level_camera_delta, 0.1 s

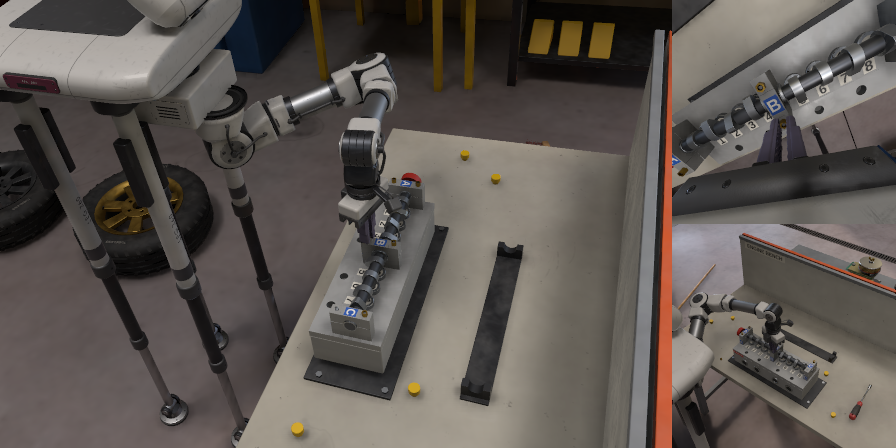R -43 985 1024, -1 100 1, -58 0 -82, 9. Base. Camera 1997, -7 68 73, 99 11 0

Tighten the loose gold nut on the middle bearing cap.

R500500500500499500515 B500500500
